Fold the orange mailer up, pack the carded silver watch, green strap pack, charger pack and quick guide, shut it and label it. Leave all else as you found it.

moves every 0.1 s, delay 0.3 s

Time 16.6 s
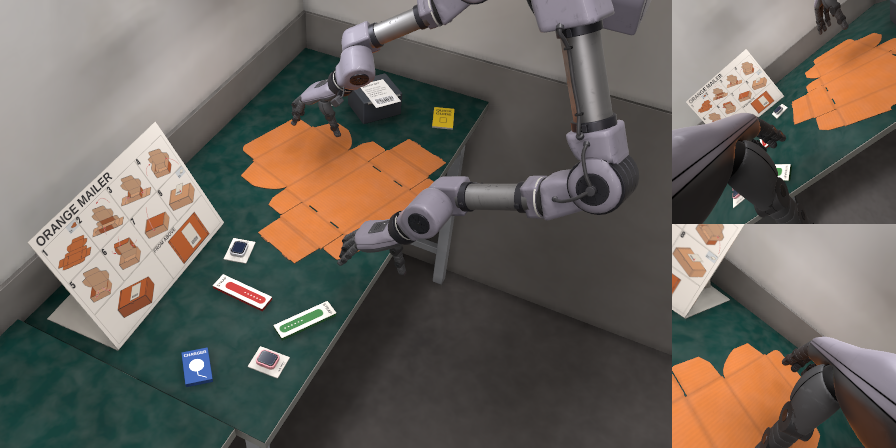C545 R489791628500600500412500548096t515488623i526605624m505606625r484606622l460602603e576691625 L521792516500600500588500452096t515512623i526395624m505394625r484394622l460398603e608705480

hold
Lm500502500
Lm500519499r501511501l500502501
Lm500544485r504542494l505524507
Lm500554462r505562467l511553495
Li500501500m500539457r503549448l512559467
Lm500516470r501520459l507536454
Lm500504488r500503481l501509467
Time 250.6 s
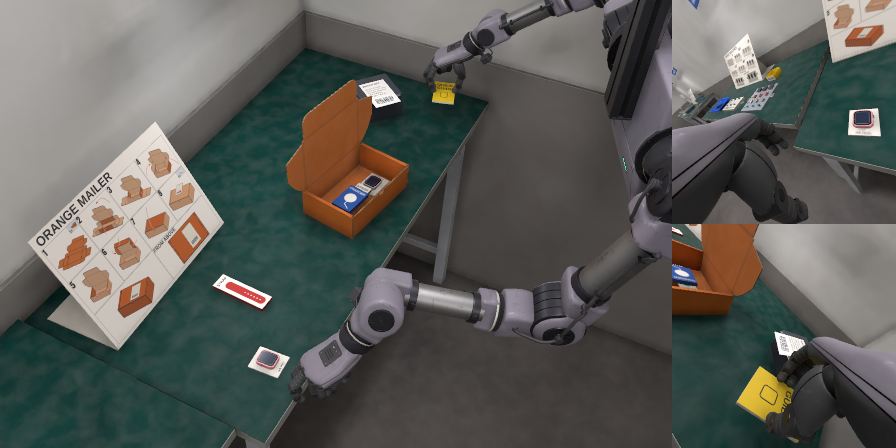C545 R573799677498600501402497520041t515517624i523572625m505575625r488542556l472539551e655704638 L493800446500600500594500534071t515496625i524410626m505410626r489460566l473463560e596762456

R471500459500507501500
R469500456501507501500
R468500455501507500500
R468500455500507500500
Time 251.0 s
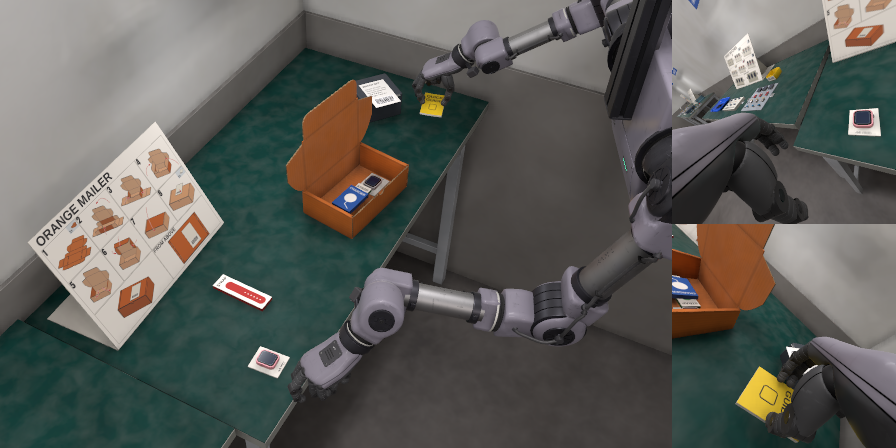C545 R563800662497600501404497528041t515517624i523572625m505575625r488542556l472539551e658720631 L493800446500600500594500534071t515496625i524410626m505410626r489460566l473463560e596762456

R468499454500507500500
R469500454500507500500
R469501454500507500500t500508499i499494499m500493499r500501500l500501500
R469500454500507500500t500506499i499494499
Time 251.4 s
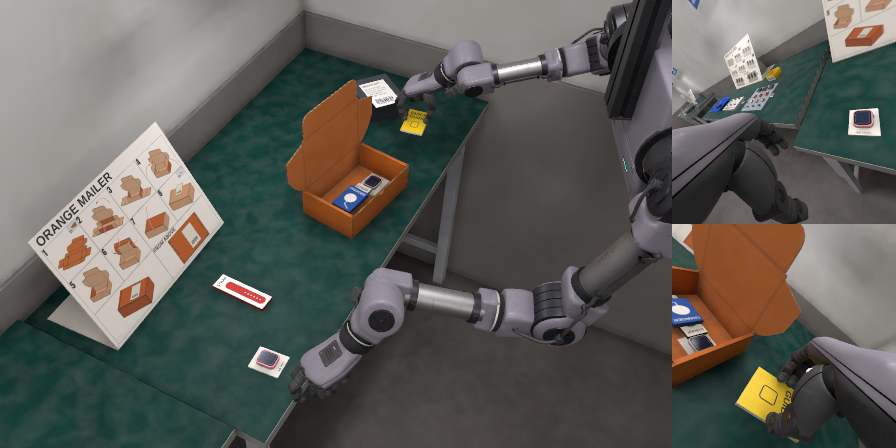C545 R549800643497600501408497538036t515520624i523570625m505573625r488542556l472539551e652744614 L493800446500600500594500534071t515496625i524410626m505410626r489460566l473463560e596762456

R476500465500505500500t499496502i500502501m500502502r500498510l501498509
R489500484t499497502i500501501m500501502
R498500497t499499502i500500502m500498502
Rt500503501
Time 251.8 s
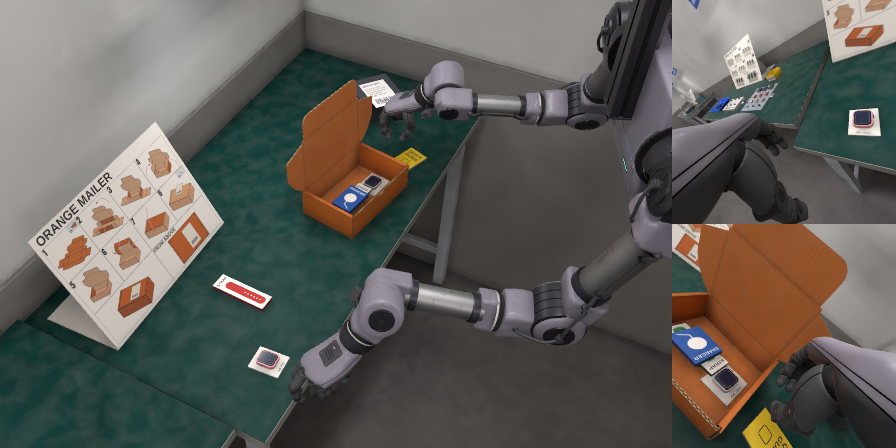C545 R536799624497600501412497548017t516531622i522563624m505564623r488543556l472540551e638760592 L493800446500600500594500534071t515496625i524410626m505410626r489460566l473463560e596762456

R500501500t500505500i500496500m500495500
Rt500505500i499494500m500494500
Rt500505500i499494500m500494500
Rt500504500i499494500m500495500
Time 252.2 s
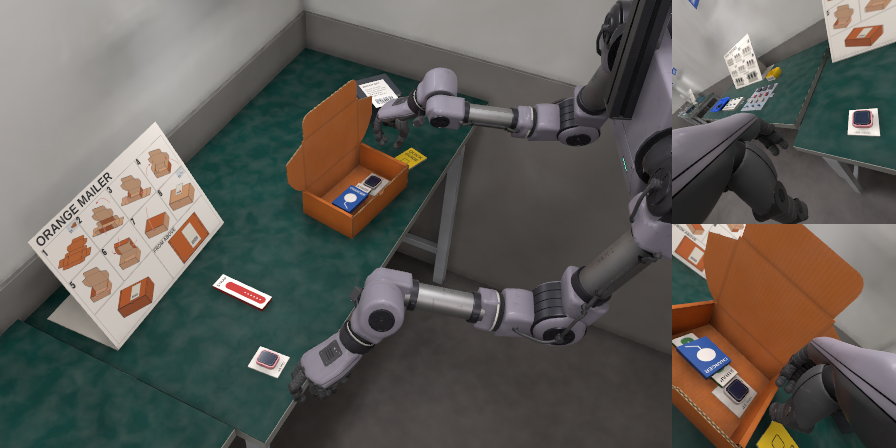C545 R535799622497600502413497549019t515530625i522564626m505563626r489540566l473537560e637761591 L493800446500600500594500534071t515496625i524410626m505410626r489460566l473463560e596762456

Rt500504500i499493500m500494500
Rt500505500i499494500m500494500
Rt500503500m500497500
R502500503500502500500t500496500i501507499m500507499
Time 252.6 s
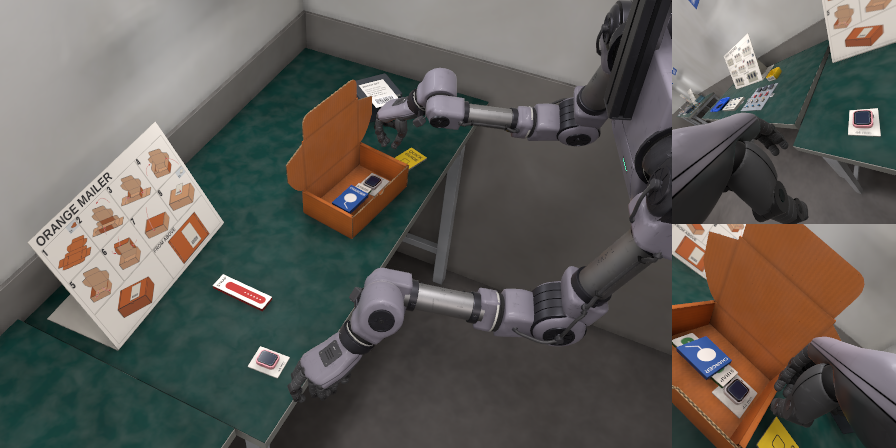C545 R535800622497600502413497548006t515535624i521557626m505556626r489540566l473537560e637761591 L493800446500600500594500534071t515496625i524410626m505410626r489460566l473463560e596762456

R506500507500504500500t500492500i501511501m500511500
R509501510500506500500t500489500i501514500m500513500
R509501511500506500500t500489500i501512500m500512500
R509501511500506500500t500489500i501511499m500511500
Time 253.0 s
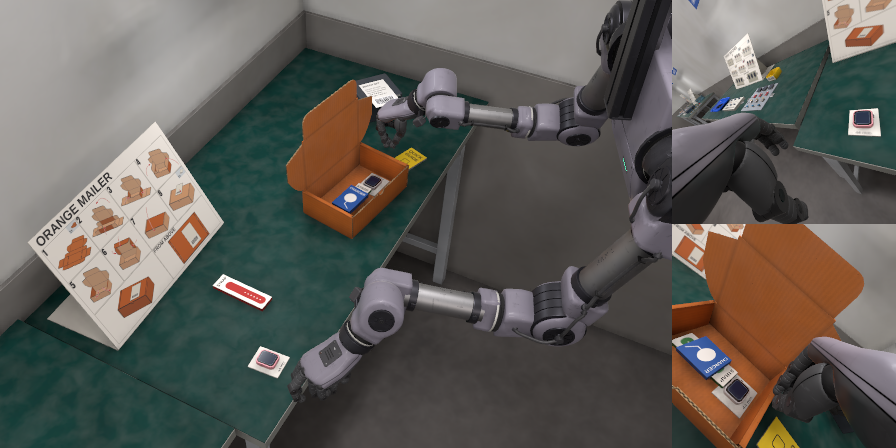C545 R535800623497600501414497550005t515536624i521556625m505556625r489540566l473537560e638760592 L493800446500600500594500534071t515496625i524410626m505410626r489460566l473463560e596762456

R509501511500506500500t500489500i501511500m500511500
R509501511500506500500t500488500i501511500m500511500
R509501511500506500500t500488500i501511500m500511500
R509501510501507500500t500488500i501511500m500510500
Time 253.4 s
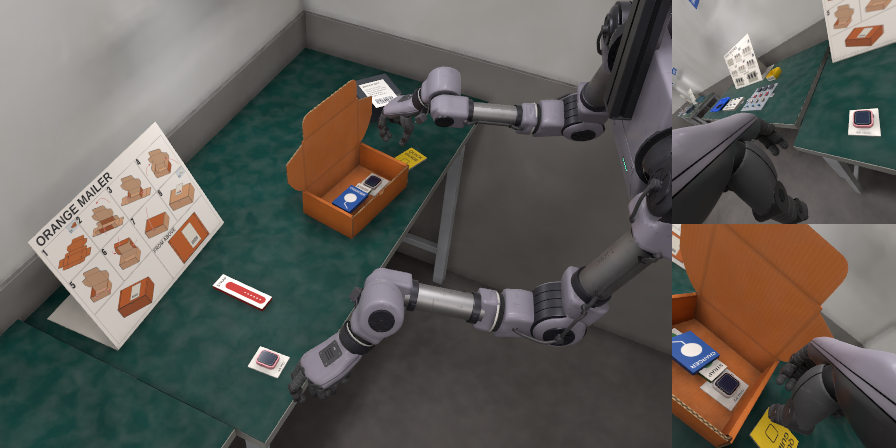C545 R539800627497600502418497557034t515523625i523572626m505572625r489540566l473537560e641759595 L493800446500600500594500534071t515496625i524410626m505410626r489460566l473463560e596762456

R510501511501507500500t500489500i501511500m500510500
R510501511500506500500m500507500
R509502511500506500500
R509504510500506500500
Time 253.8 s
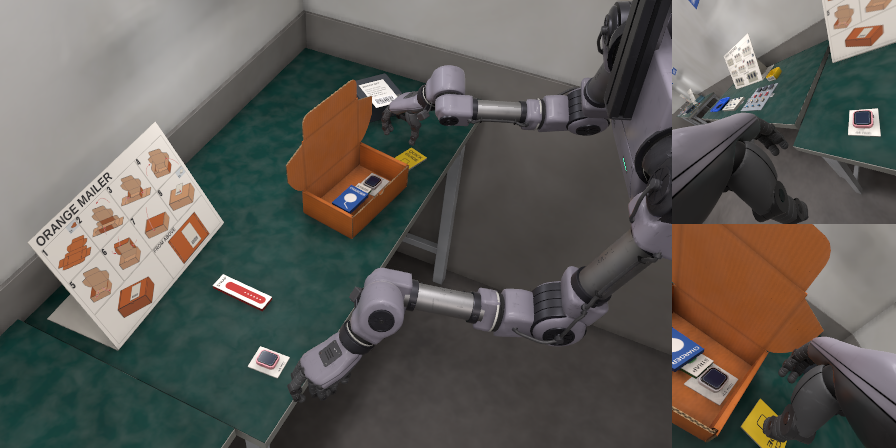C545 R544801632497600502425496566066t515506625i524588626m505587625r489540566l473537560e644757597 L493800446500600500594500534071t515496625i524410626m505410626r489460566l473463560e596762456

R509507510500506500500
R507511509500505500500
R505514507500504500500
R503516503
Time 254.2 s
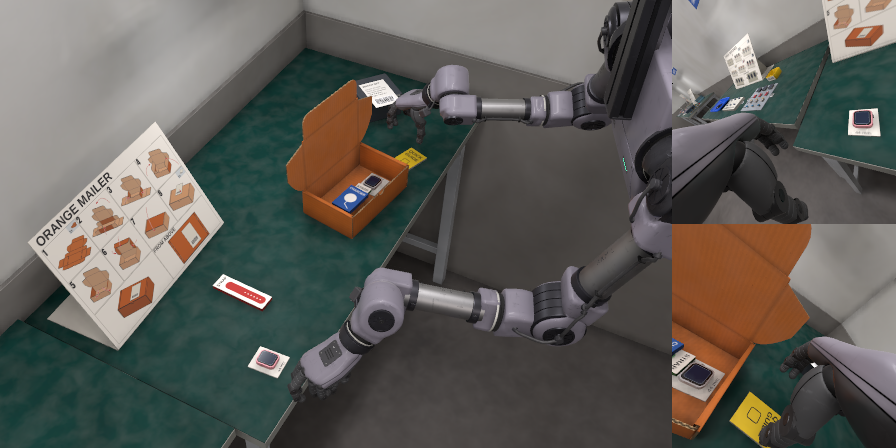C545 R547802636497600502430496572074t515502625i525591626m505591625r489540566l473537560e647756600 L493800446500600500594500534071t515496625i524410626m505410626r489460566l473463560e596762456

R502518501
R501517500
R500516500
R500512500
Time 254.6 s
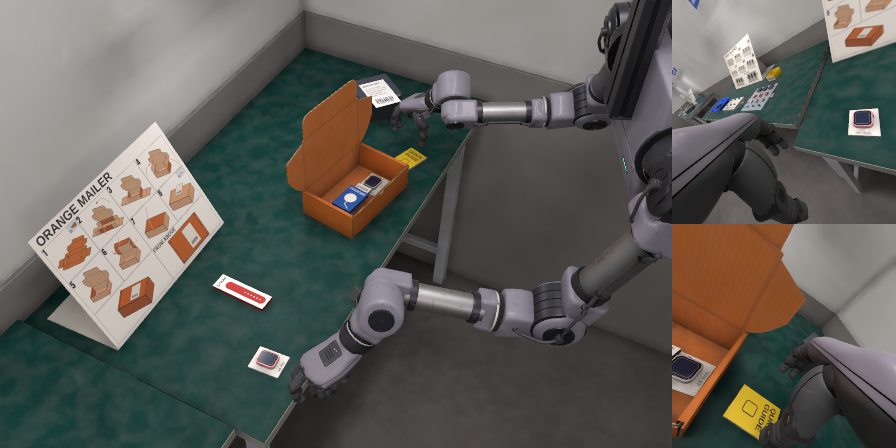C545 R549808639497600502434497575074t515502625i525591626m505591625r489540566l473537560e646757598 L493800446500600500594500534071t515496625i524410626m505410626r489460566l473463560e596762456

R500507500
hold
hold
R500500500500501500500
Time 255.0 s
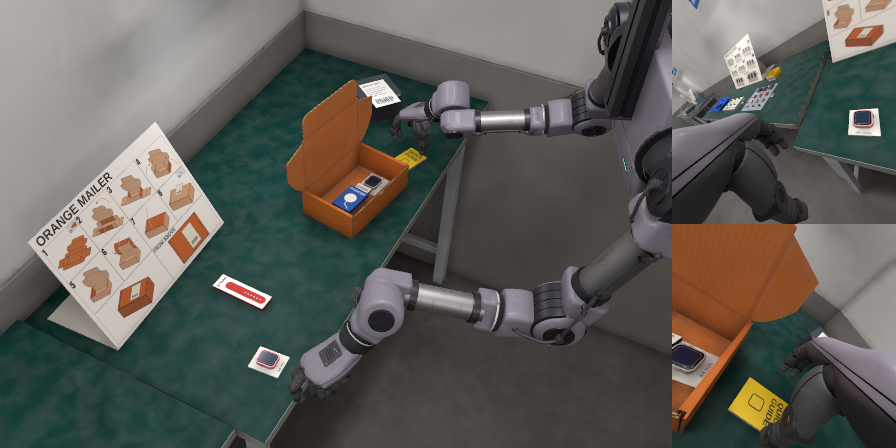C545 R549814639497600502433497575074t515502625i525591626m505591625r489540566l473537560e645758596 L493800446500600500594500534071t515496625i524410626m505410626r489460566l473463560e596762456

hold
R500504500
R500518501
R500530501
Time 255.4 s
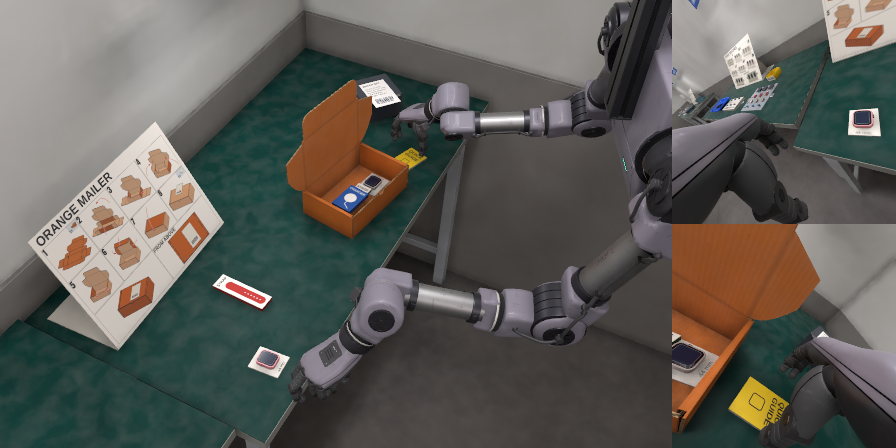C545 R549814639497600502434496575074t515502625i525591626m505591625r489540566l473537560e645758595 L493800446500600500594500534071t515496625i524410626m505410626r489460566l473463560e596762456

R500529500
R500518500
R500509500
hold
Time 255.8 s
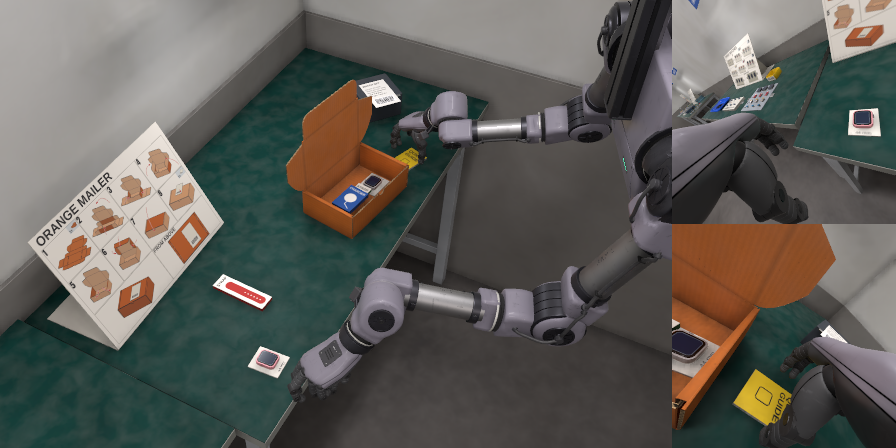C545 R549824639498600502434497575074t515502625i525591626m505591625r489540566l473537560e642760592 L493800446500600500594500534071t515496625i524410626m505410626r489460566l473463560e596762456

hold
Rt500501500i500499500m500498500
Rt500504500i500496500m500495500
hold
Rt500504500i500496500m500495500
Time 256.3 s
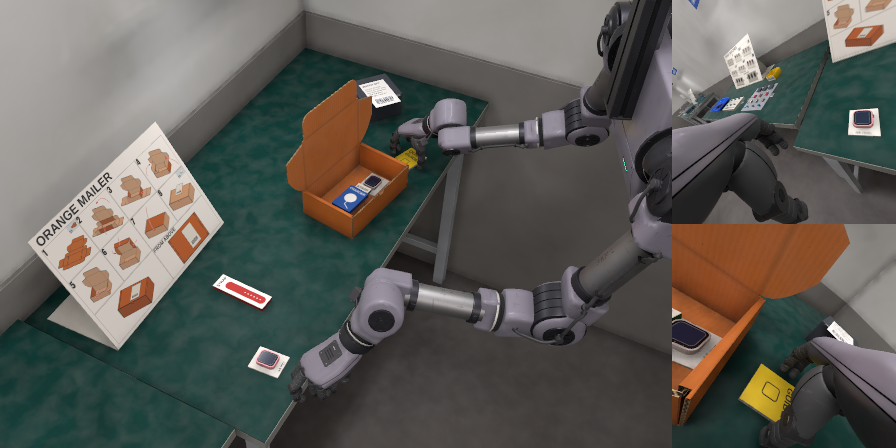C545 R549826639497600502434496575074t515502625i525591626m505591625r489540566l473537560e642761591 L493800446500600500594500534071t515496625i524410626m505410626r489460566l473463560e596762456

Rt500504500i500496500m500495500
Rt500504500i500496500m500495500
Rt500504500i500496500m500495500
Rt500504500i500496500m500495500
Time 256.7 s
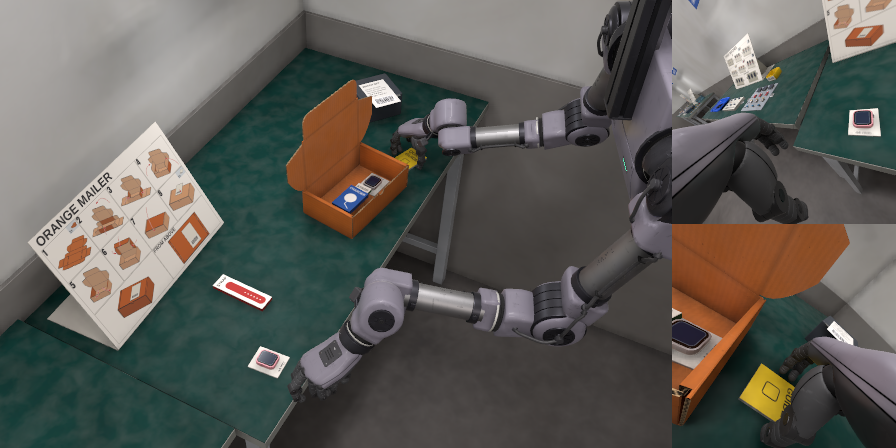C545 R549826639498600502434497575065t515506625i524587626m505585625r489540566l473537560e642761591 L493800446500600500594500534071t515496625i524410626m505410626r489460566l473463560e596762456

Rt500504500i500495500m500495500
Rt500504500i500496500m500495500
Rt500499500i500495500m500500499
R500500500t500499500i500495500m500501500
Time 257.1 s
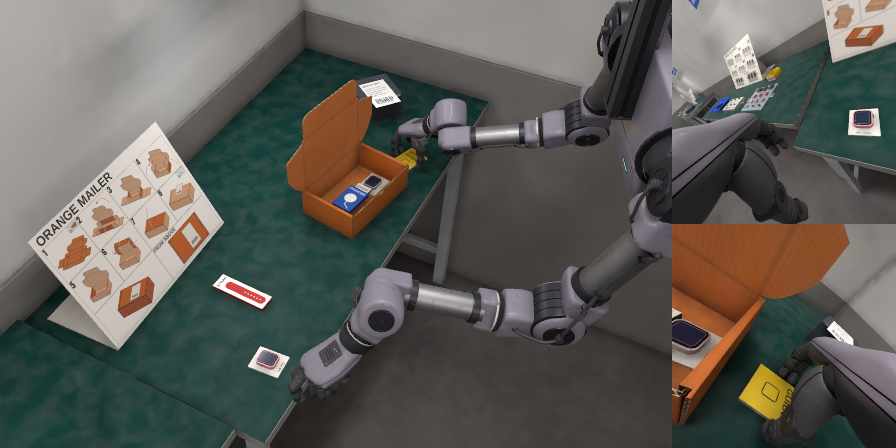C545 R549826639498600502434497575056t515509625i524582626m505579625r489540566l473537560e642761591 L493800446500600500594500534071t515496625i524410626m505410626r489460566l473463560e596762456

Rt500502500i500499500m500499500
Rt500509499i500498499m500495499r500500499l500500499
Rt501510499m500495499r500500497l500500498
Ri500497499l500500497
Ri500497500m500496500r500500497
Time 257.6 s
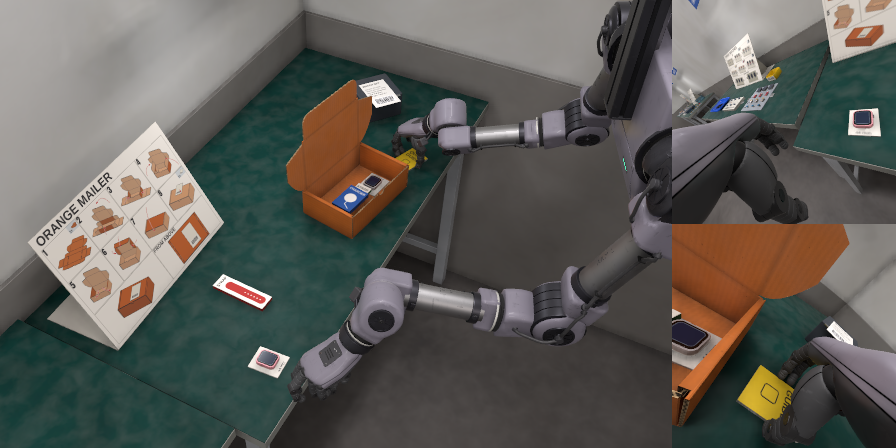C545 R549826639497600502434496575053t515509624i523578626m505578625r489540566l473537560e642761591 L493800446500600500594500534071t515496625i524410626m505410626r489460566l473463560e596762456

Rt500507500i500497500m500496500l500500498
Rr500501498l500501498
R500501500t500509500i500497500m500495500
Rt501510499i500497500m500495499r500501498
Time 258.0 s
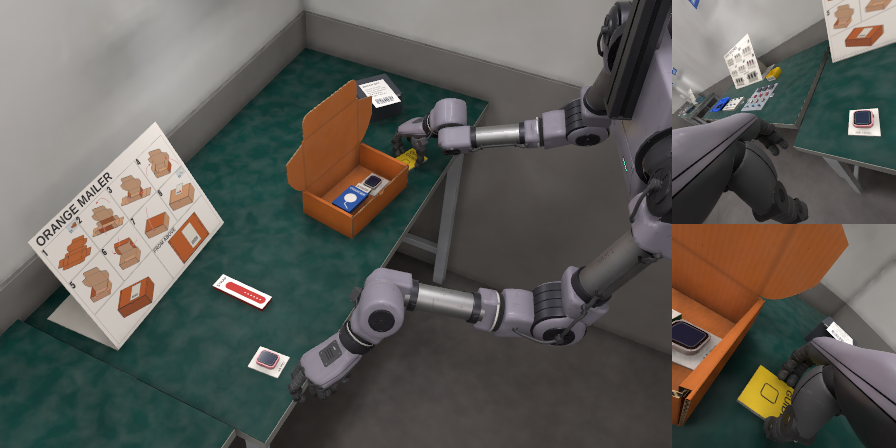C545 R549826639497600503434496575047t515513624i523575625m505575625r489540562l473537557e642761591 L493800446500600500594500534071t515496625i524410626m505410626r489460566l473463560e596762456

R500501500t501511499i500497500m500494499l500501498
R501501500t501509499r500500498
Rt501510499i500497499m500494498l500501498
Rt501511499i500496499m500493498r500501498l500501498
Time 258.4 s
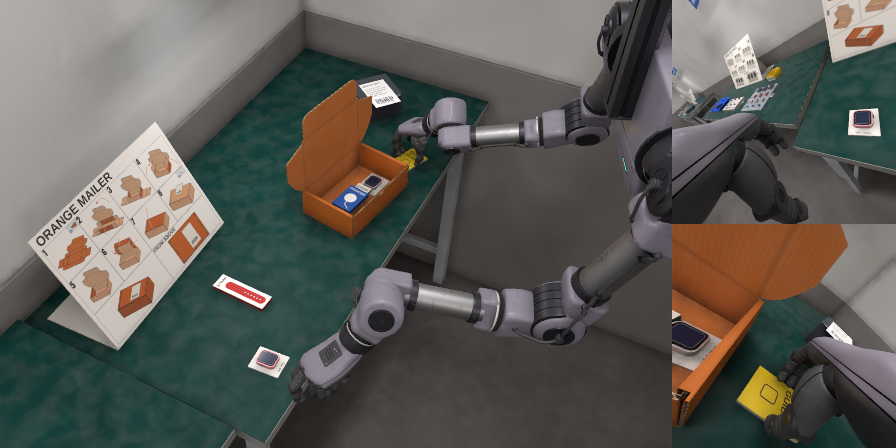C545 R549825639498600502434497575042t515516624i523572625m505574625r488542560l473538555e642761591 L493800446500600500594500534071t515496625i524410626m505410626r489460566l473463560e596762456

Rt501512498r500501498
R501500500r500501498
hold
R500499500
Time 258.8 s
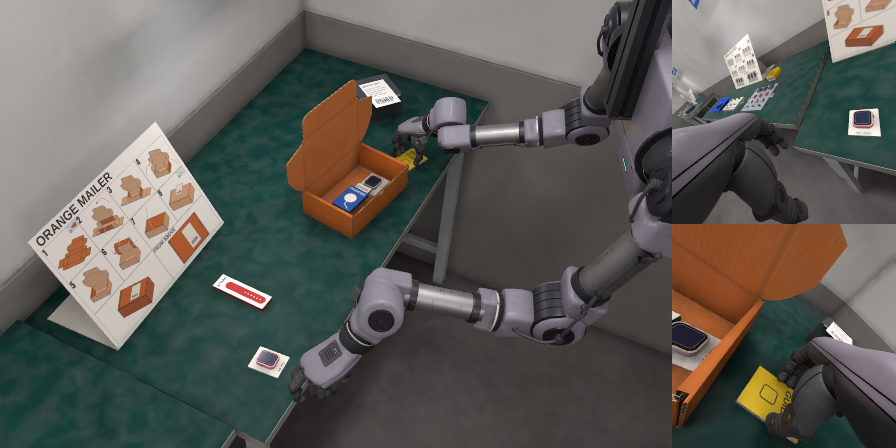C545 R549825639498600502434497575041t515517624i523572625m505574625r488542557l472540552e642761591 L493800446500600500594500534071t515496625i524410626m505410626r489460566l473463560e596762456

R500497500
R500493500
R500488500
R500486500
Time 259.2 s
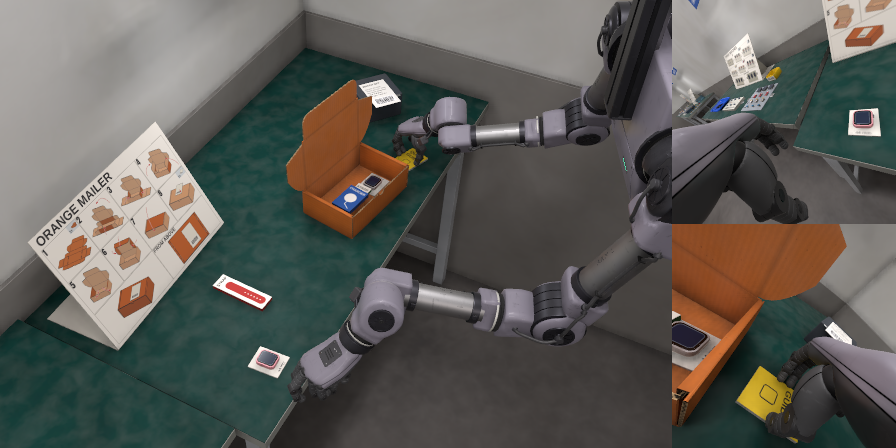C545 R549825639498600502434497575041t515517624i523572625m505574625r488543556l472540552e642761591 L493800446500600500594500534071t515496625i524410626m505410626r489460566l473463560e596762456

R499489500
R500495500
hold
R500500500
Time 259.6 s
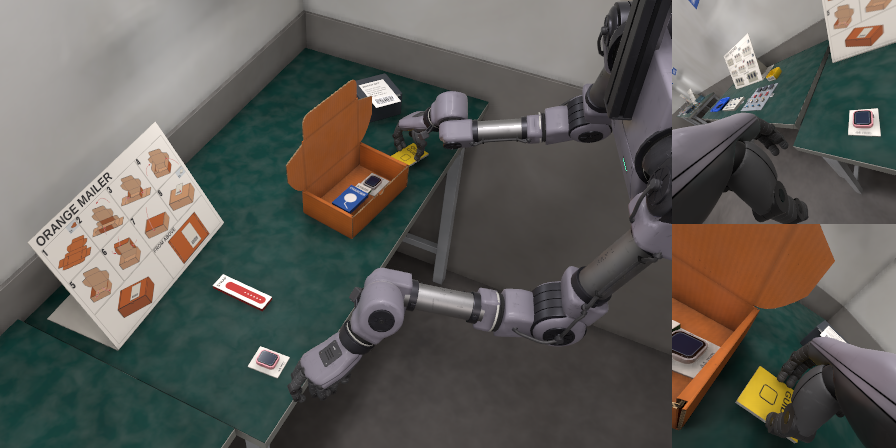C545 R549820639497600503434496575041t515517624i523572625m505574625r488543556l472540552e644760593 L493800446500600500594500534071t515496625i524410626m505410626r489460566l473463560e596762456

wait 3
R500497500
R500485500
R500471500
R499465499
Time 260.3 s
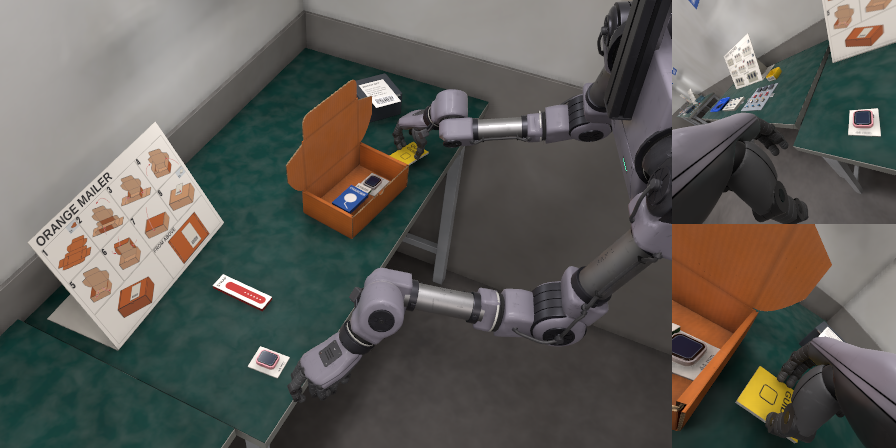C545 R549819639498600502434497575041t515517624i523572625m505574625r488543556l472540552e644760593 L493800446500600500594500534071t515496625i524410626m505410626r489460566l473463560e596762456

R497466496500499499500
R490471487500498499500
R483480478500497500500
R477489470500497500500
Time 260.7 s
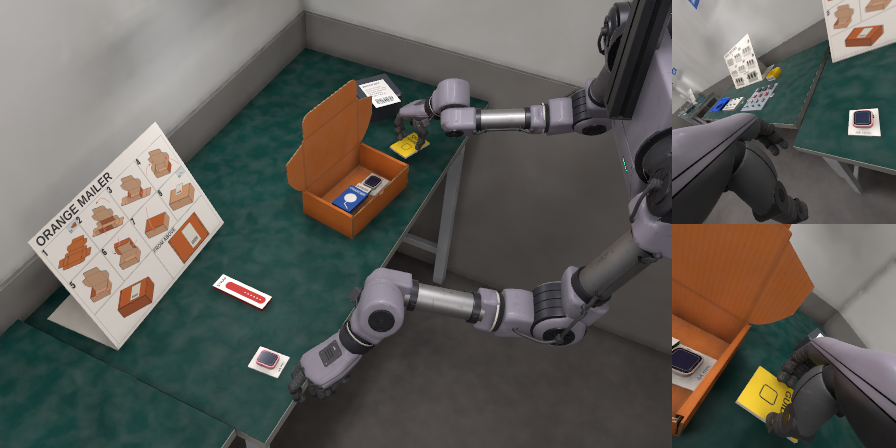C545 R549808639497600503434496575041t515517624i523572625m505574625r488543556l472540552e646757599 L493800446500600500594500534071t515496625i524410626m505410626r489460566l473463560e596762456

R476497467500497500500
R475500467500496500500
R476500468500496500500
R476499467499496500500
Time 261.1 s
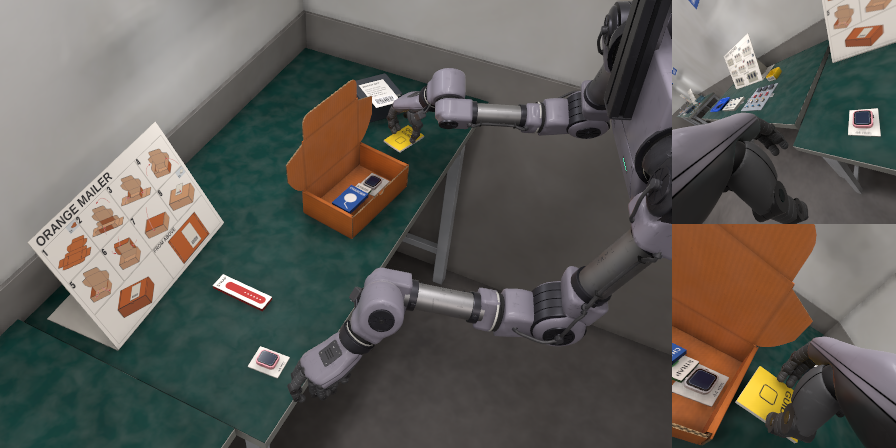C545 R542800629498600503431496572041t515517624i523572625m505574625r488543556l472540552e638762589 L493800446500600500594500534071t515496625i524410626m505410626r489460566l473463560e596762456

R475499466499496500500
R475499467500496500500
R476499468500496500500
R476499467500496500500
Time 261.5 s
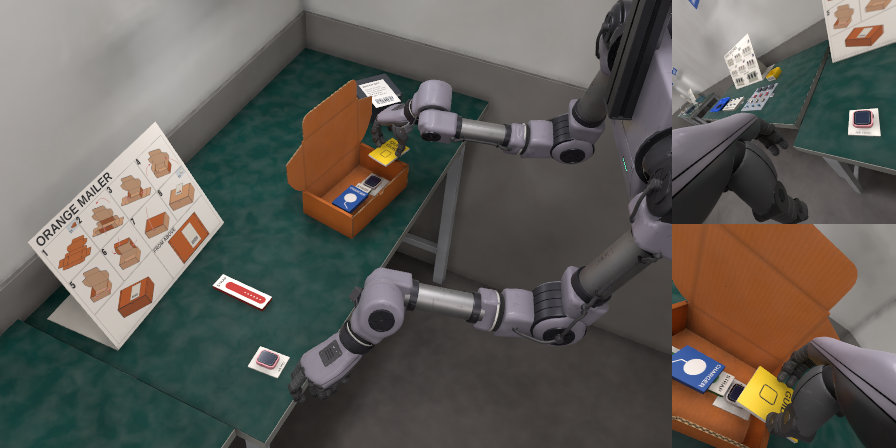C545 R531800615497600502427497568041t515517624i523572625m505574625r488543556l472540552e627765575 L493800446500600500594500534071t515496625i524410626m505410626r489460566l473463560e596762456

R476500468500497500500
R475505474500497500500
R474511482500497501500
R478518495
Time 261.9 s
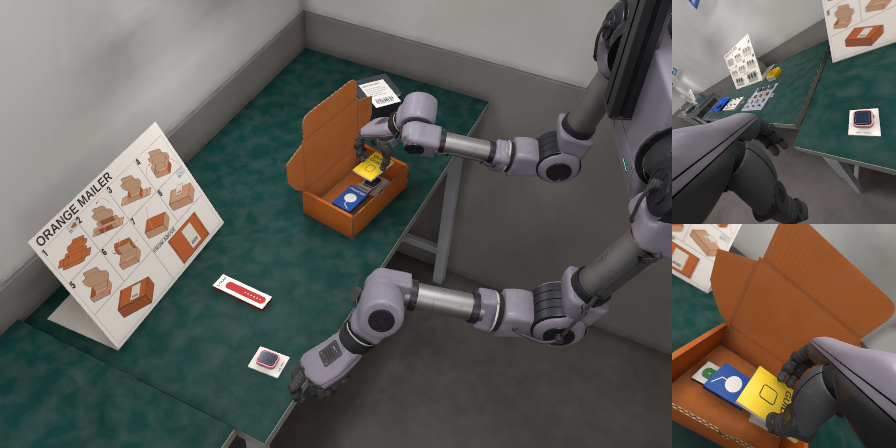C545 R520800600498600502423497564041t515517624i523572625m505574625r488543556l472540552e617765562 L493800446500600500594500534071t515496625i524410626m505410626r489460566l473463560e596762456

R484525504
R492528507500500500500
R498528504
R501525501
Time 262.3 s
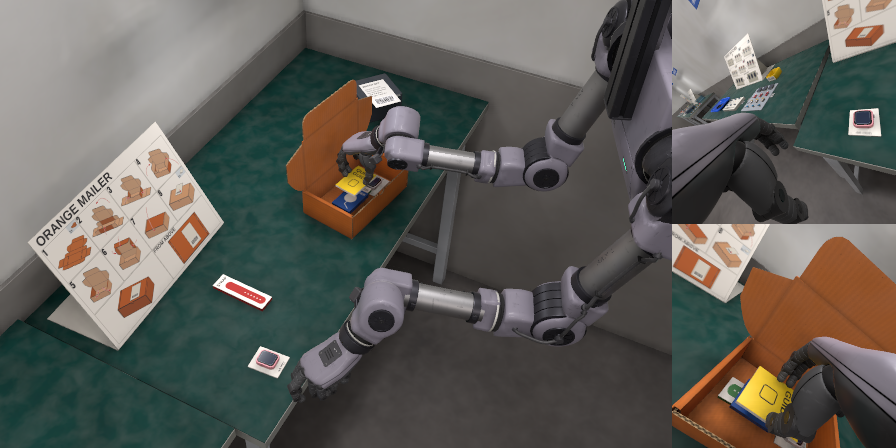C545 R511806596497600502421497562041t515517624i523572625m505574625r488543556l472540552e610763559 L493800446500600500594500534071t515496625i524410626m505410626r489460566l473463560e596762456

R501518500l500500499
R500510500t501506500i500501500m500497499r500499502l500499501
Rt501497501i501508501m500506500r500498506l500499504
Rt500491501i501513501m500511500r500498507
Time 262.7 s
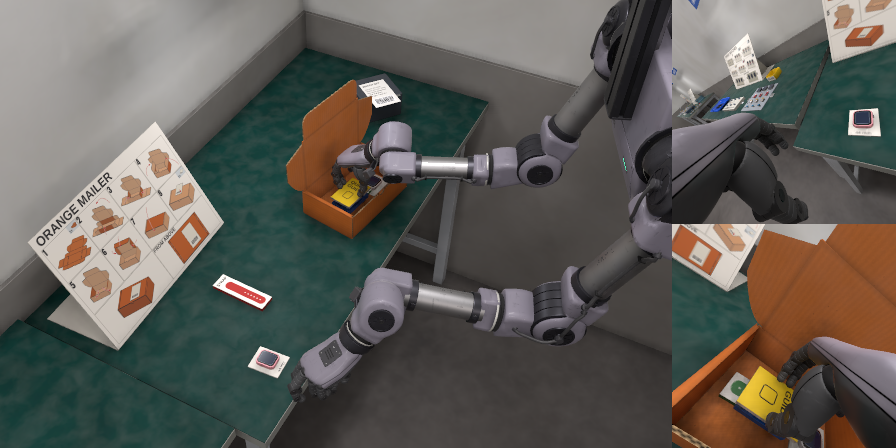C545 R510817597498600502421497562041t515517624i523572625m505574625r488543556l472540552e609763560 L493800446500600500594500534071t515496625i524410626m505410626r489460566l473463560e596762456

Rt500489500i501512500m500511500r500499506l500499505
Rt500490500r500499504l500499504
Rt500495499l500499504
Rt500499500
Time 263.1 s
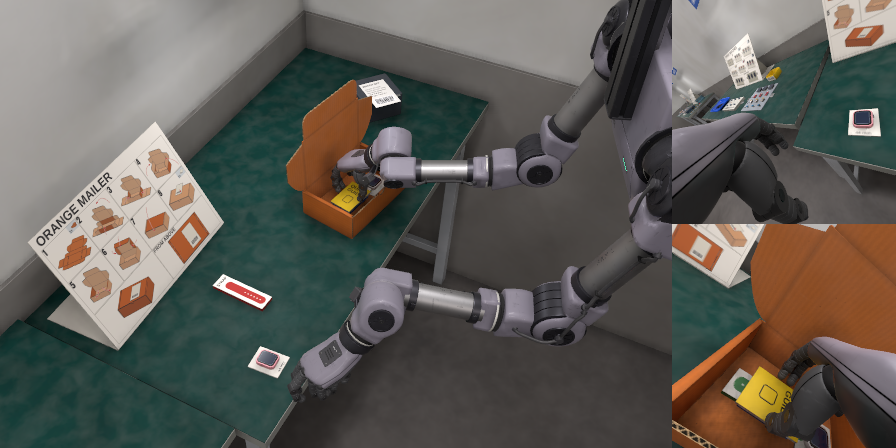C545 R510818597497600502421497562055t515512625i524582626m505582626r489540563l473539555e609763560 L493800446500600500594500534071t515496625i524410626m505410626r489460566l473463560e596762456

R500496500t500501500r500500501
R500480500t500502500
R502463499
R508458493
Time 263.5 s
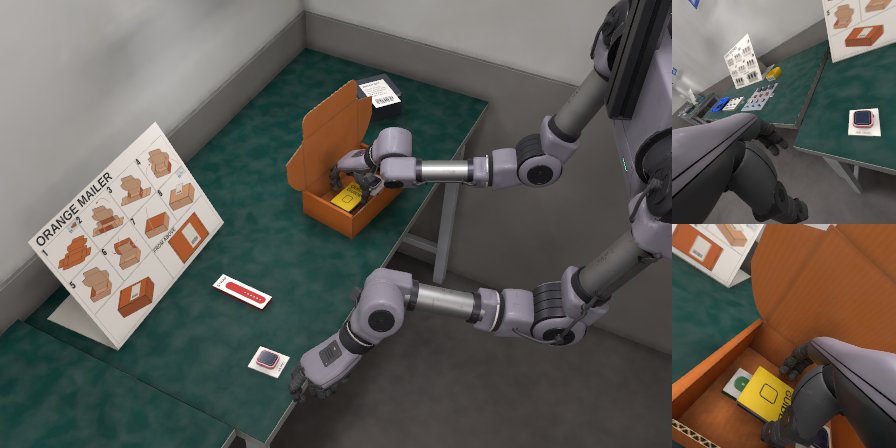C545 R510818597497600502421497562065t515506624i524586625m505586625r489540566l473538560e609763560 L493800446500600500594500534071t515496625i524410626m505410626r489460566l473463560e596762456

R515465488
R514479490
R507490495
hold
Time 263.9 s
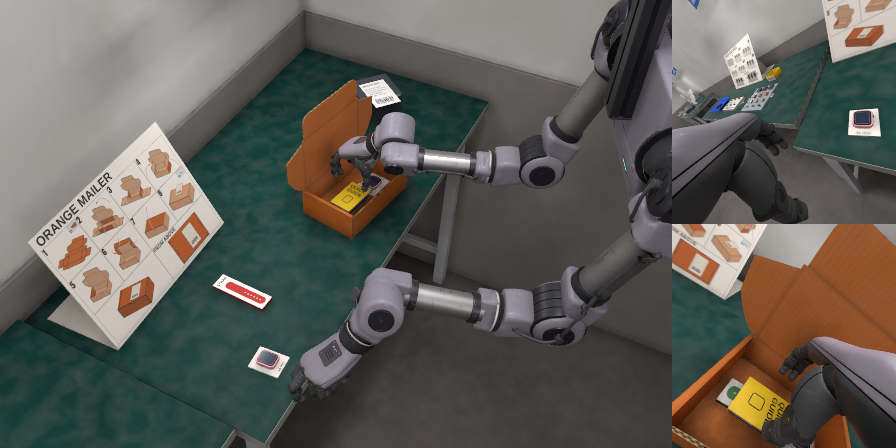C545 R512804595497600502421496562064t515508624i524587625m505586625r489540566l473538560e612764557 L493800446500600500594500534071t515496625i524410626m505410626r489460566l473463560e596762456

hold
R500500500
hold
hold
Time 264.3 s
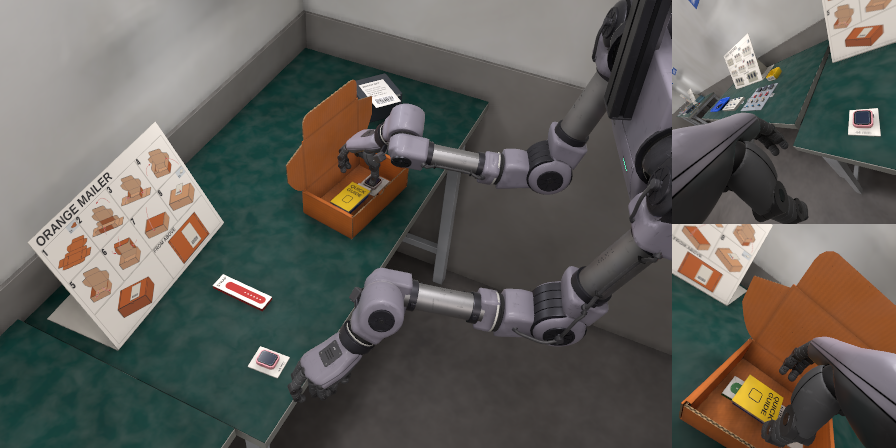C545 R515800593497600502421496562064t515508624i524587625m505586625r489540566l473538560e613764556 L493800446500600500594500534071t515496625i524410626m505410626r489460566l473463560e596762456

Lt500502500i500498500m500505499
Lt500506500i501493500m500523490
Lt500512499i501490500m500538473
Lt500513499i501491500m500537460
Li501492499m500521462
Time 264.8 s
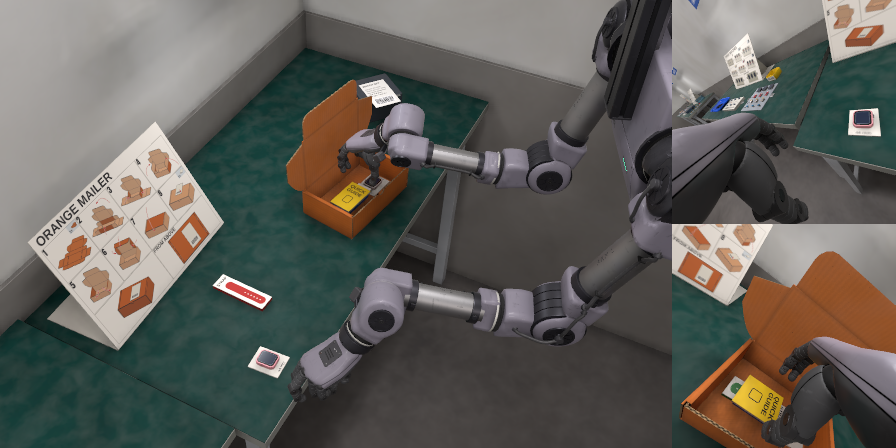C545 R515800593497600502421497562064t515508624i524587625m505586625r489540566l473538560e613764556 L493800446500600500594500534070t515499625i525407626m505420623r489460566l473463560e596762456

hold
hold
Lt500501500m500500497
R501498499499500500500t500501500i500498500m500498500
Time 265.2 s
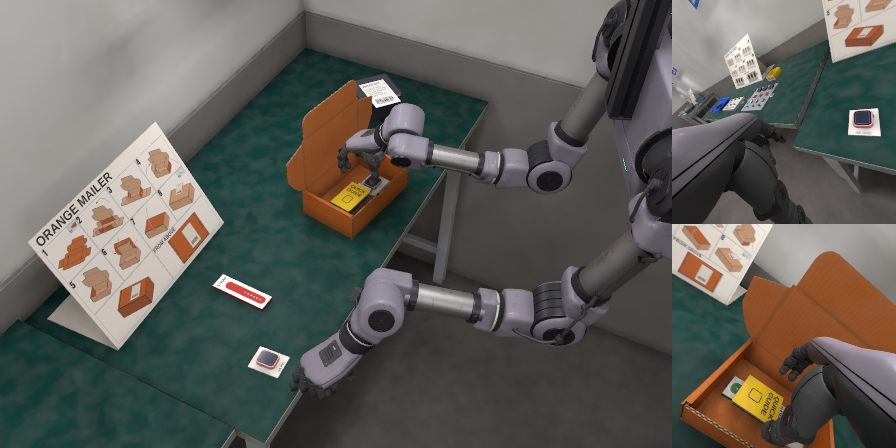C545 R515800593497600502421497562064t515508624i524587625m505586625r489540566l473538560e613764556 L493800446500600500594500534071t515512623i526395625m505457577r489460566l473463560e596762456

R503485491494497503500t500505500i499494500m500495500
R505471484488494506500t500508500i499491500m500492500
R506464480484493507500t500511500i499490500m500490500
R506463479483493507500t500503500i500498500m500498500r500500499l500500499
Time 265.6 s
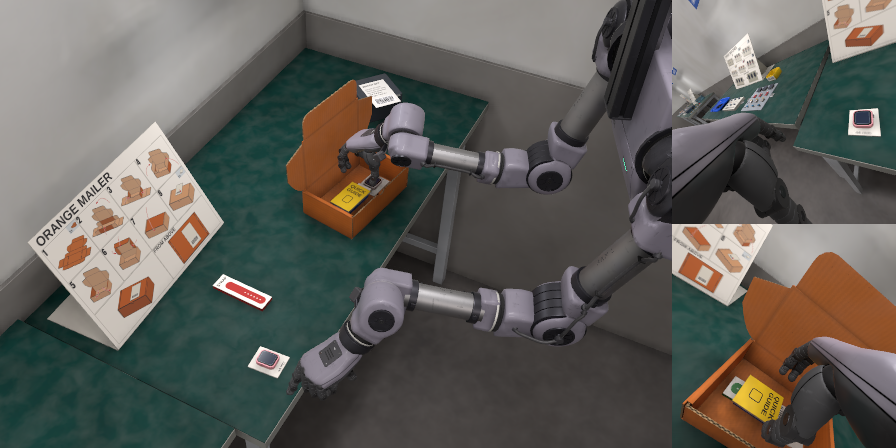C545 R515797592496600499421497561060t515509624i524584625m505584625r489540566l473538560e614764556 L493800446500600500594500534072t515513623i526395625m505456574r489460566l473463560e596762456

R505463479484493506500t500499500i500499500m500499500r500501500
R506464479484493506500t500501500i500498500m500497500
R506463479483492507500t500500499i500499500m500499500
R506464480483492507500t500507499i500497500m500497499r500500499
